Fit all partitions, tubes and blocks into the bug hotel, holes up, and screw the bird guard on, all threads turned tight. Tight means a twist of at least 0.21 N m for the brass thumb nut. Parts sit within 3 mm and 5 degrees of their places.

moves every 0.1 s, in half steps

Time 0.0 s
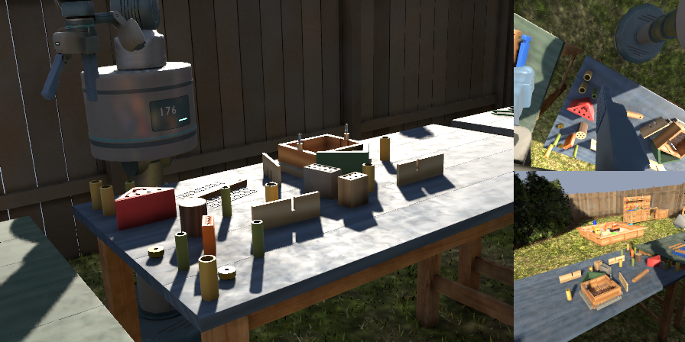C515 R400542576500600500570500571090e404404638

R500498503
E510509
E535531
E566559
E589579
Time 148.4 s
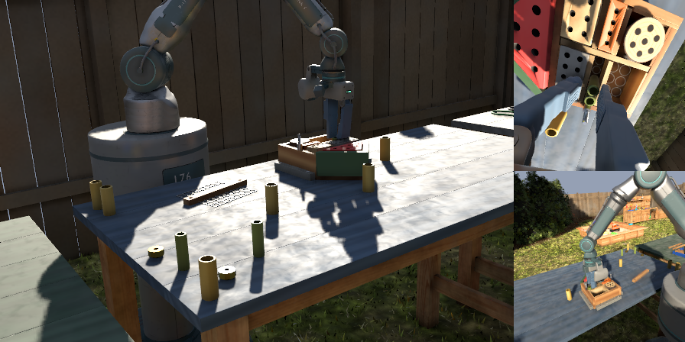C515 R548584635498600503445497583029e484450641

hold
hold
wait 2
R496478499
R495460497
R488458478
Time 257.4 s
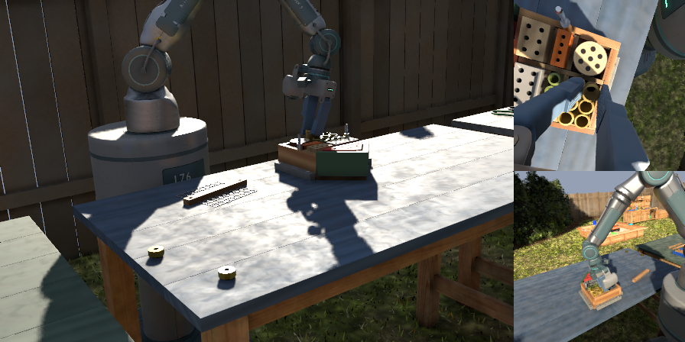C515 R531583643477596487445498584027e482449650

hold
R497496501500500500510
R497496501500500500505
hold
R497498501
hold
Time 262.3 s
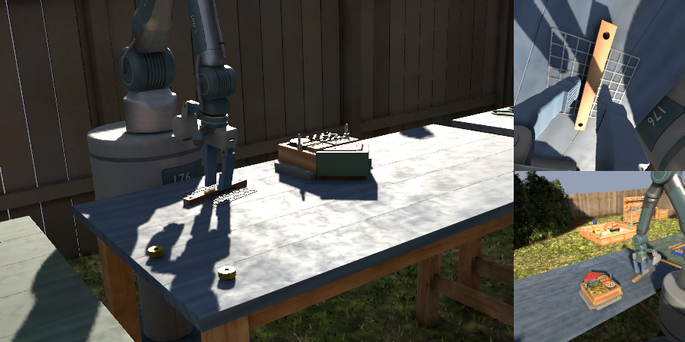C515 R467600582488599511427484567032e455446601

R500520503
R501508501
R501502499
hold
R500500500500500500469
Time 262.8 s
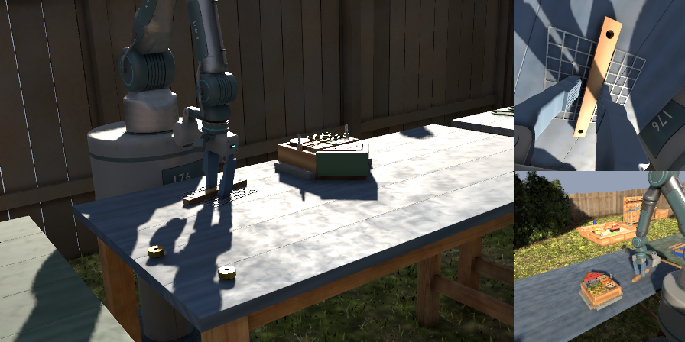C515 R467602582489599511427484567031e456448599

hold
hold
hold
hold
hold
R500480503
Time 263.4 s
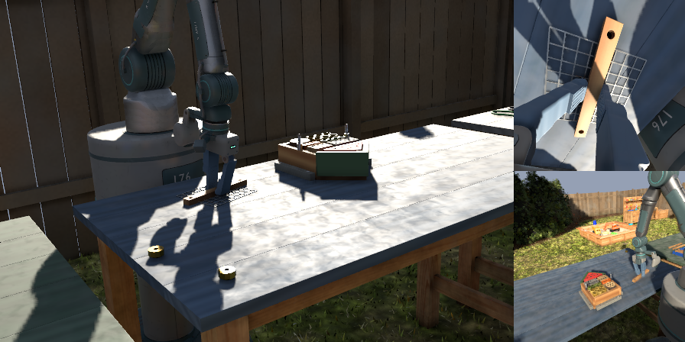C515 R467603582488599511427484567021e457448599

R500458503
R505428506
R514412512500502500500
R530404521500506500500
R544410530500508500500
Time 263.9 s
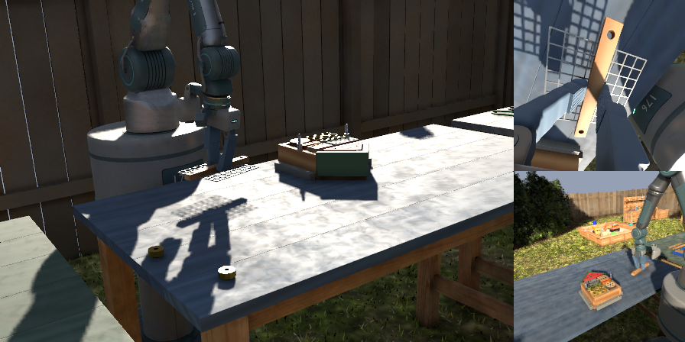C515 R470586584489599511429484568021e448438613

R561422542500508500500
R577438551501508499500
R593456563501510499500
R604472568501510499500
R610484573501512499500
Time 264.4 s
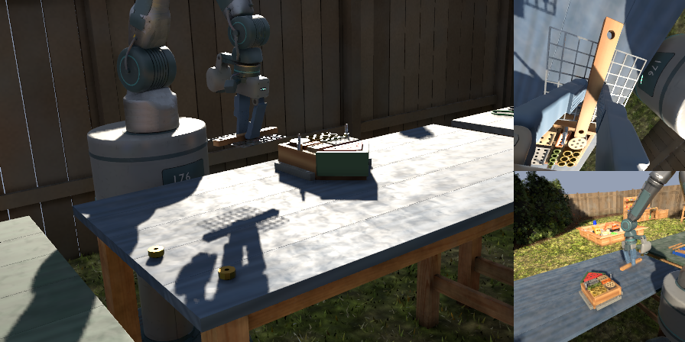C515 R490571597489599511434485574021e448434627

R612494576501512499500
R614498576501512498500
R614500575503512497500
R612500575503512497500
R609500572502510497500
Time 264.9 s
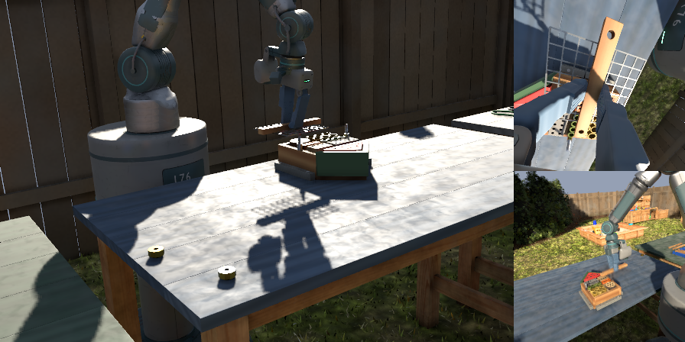C515 R519571616490599512442484580021e462438632

R597498564501508498500
R580498553501506498500
R558500539
R541502528
R521506515
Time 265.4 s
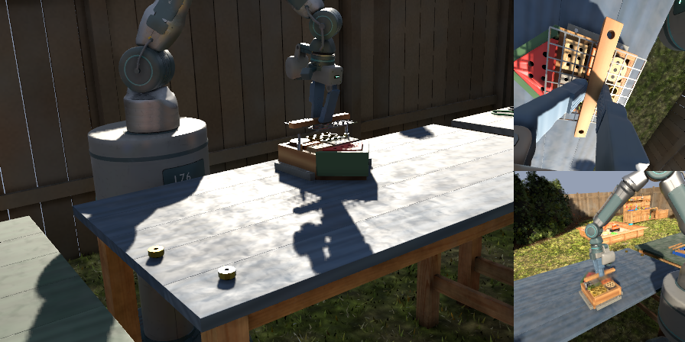C515 R538571629490599513445484582021e473444636

R508508506
R500510500
R497508501
R497504501
hold
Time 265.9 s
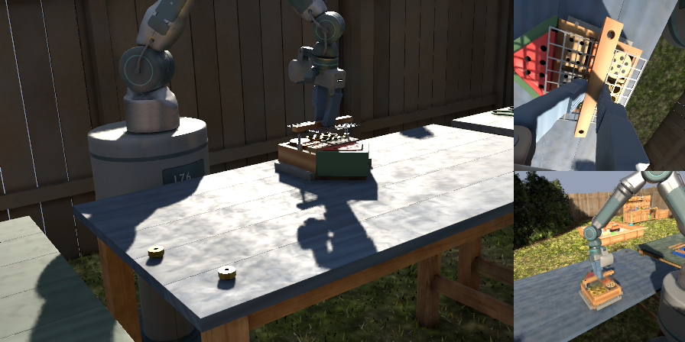C515 R539573630491599513445484582021e475445636

hold
hold
hold
hold
R497496498
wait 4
R497498501501502498500
R497500501
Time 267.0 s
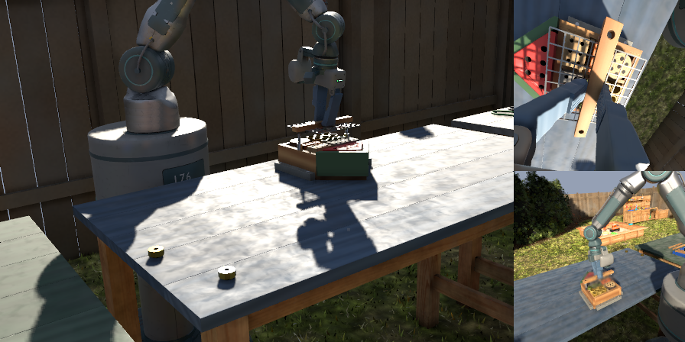C515 R539573629491599513446484582021e475445636

R497504501
R498506499
R498508499
R498508499
R497508501
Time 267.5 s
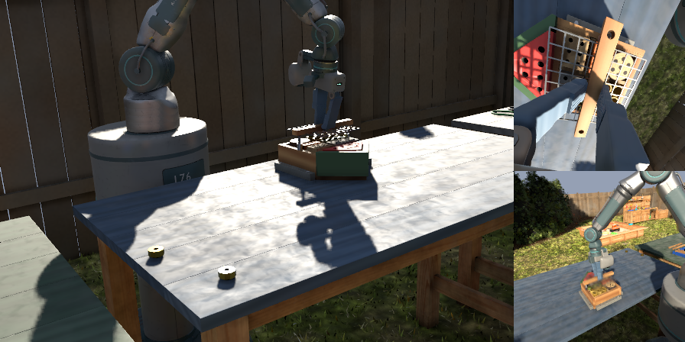C515 R539576629491599514446484583021e477446635

R497508501
R497508501
R497508501
R497508501
R497508501
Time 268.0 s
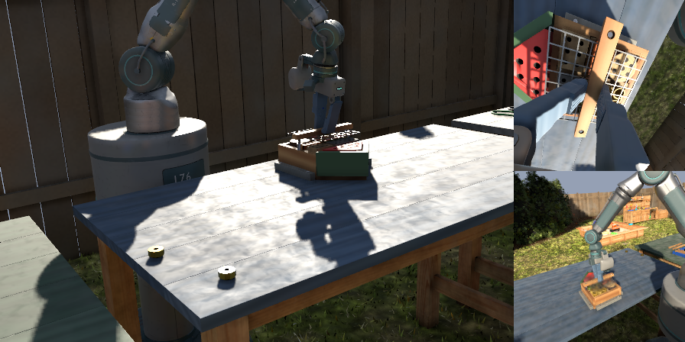C515 R539579629491599514446484583021e478447635

R498508499
R498506499
R497506501
R497506501
R497504501
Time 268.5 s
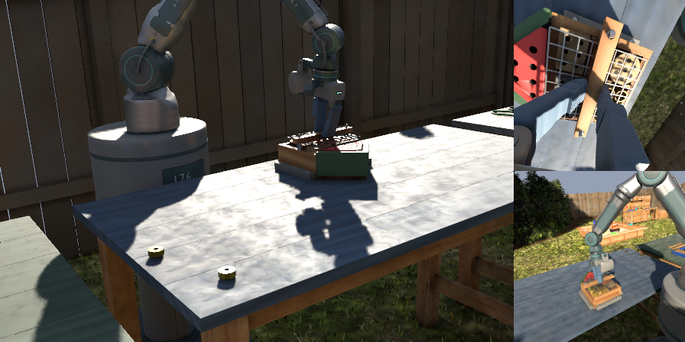C515 R539581629492599514446484583021e480448635

hold
hold
R497498501500500500510
R497498501500500500505
hold
hold
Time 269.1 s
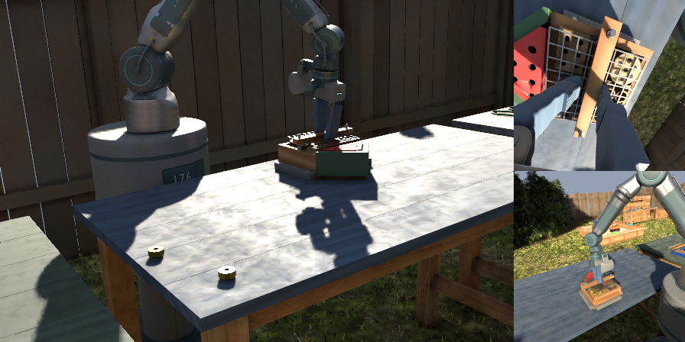C515 R539582629491599514446484583028e480448635

hold
R497496501
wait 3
R497478501
R495458497
R483450482
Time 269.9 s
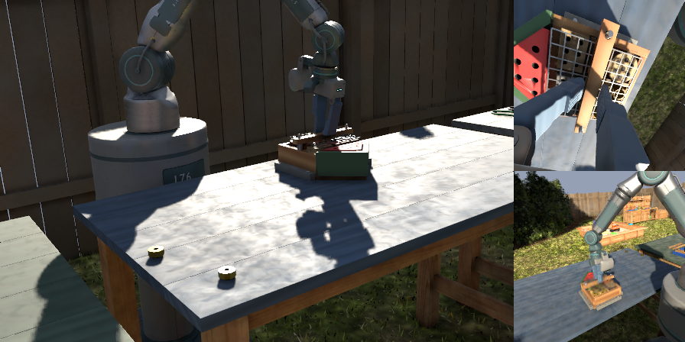C515 R539578629491599514446484583026e477447635

R471460461498498499512
R452472435
R439478415498496499500
R429484401500494500500
R424490395497492501500
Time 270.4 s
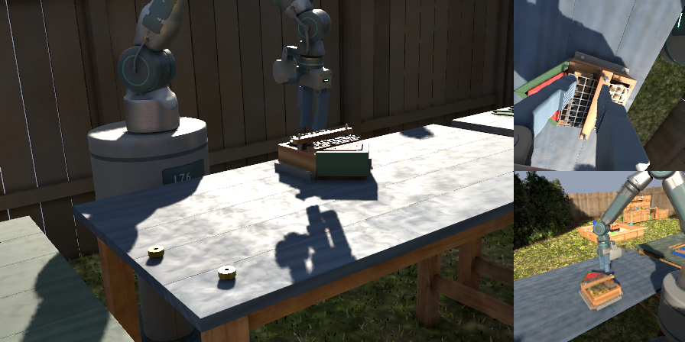C515 R527571612492599513444485581038e467441629

R422496391497492500500
R421498391497492500500
R422498391497490500500
R422498392496490499500
R422498392496490499500
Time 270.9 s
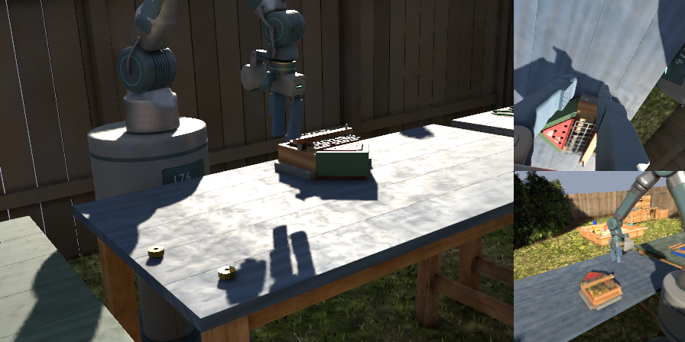C515 R508571585492599511437486577038e458440619

R422498391496490499500
R422498391496488499500
R423498391496490499500
R424500391496490502500
R423500390496490502500
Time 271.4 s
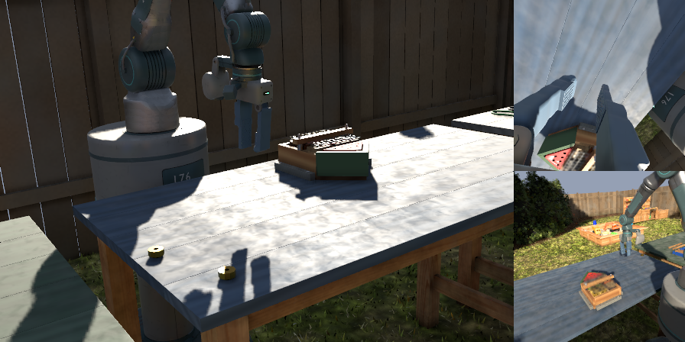C515 R489570557493599509431489571038e450441608

R423498390496488499500
R422498392496488499500
R423498391497490500500
R424500391496490501500
R426500390494490500500
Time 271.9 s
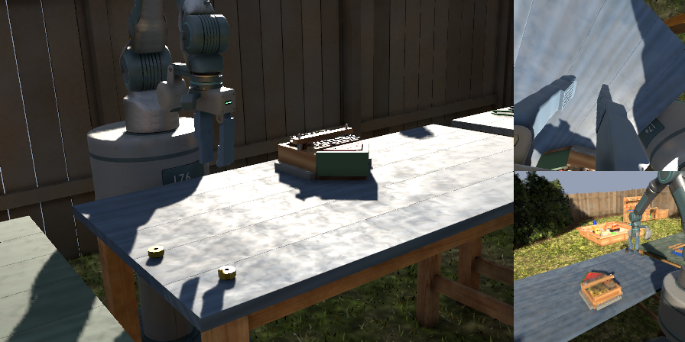C515 R469571529494600507424491565038e443446594

R426502393496490498500
R425510394497492500500
R427520397497492500500
R436536406497492500500
R446550420497494500500
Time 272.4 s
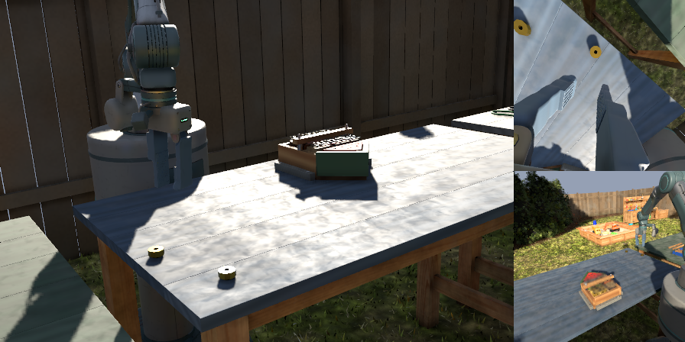C515 R451575503496600505419493559038e436457578

R461562442496496501500
R473566462496496501500
R486558480
R494544492
R499530498
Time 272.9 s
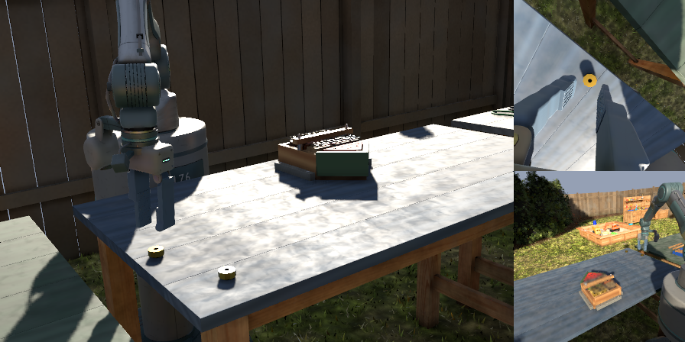C515 R444590493495600504418494557038e434468568

R501520502
R499512503
R501506502
hold
R501500502
